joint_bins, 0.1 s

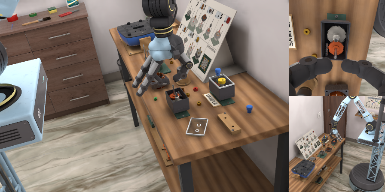R joints 9 37 32 123 -40 30 -127, 579 159 108, 2 0 -100, -100 0 -2, 13, tips 0 -20 158, 30 121 160, 0 17 160, -30 123 158. Torso joints 566. Camera 345 -730 615, 12 85 -51, 96 -24 -16

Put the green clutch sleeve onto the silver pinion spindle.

124 124 131 129 131 130 132 23 128 128 128 128 128 127 128 128 128 128 128 128 128
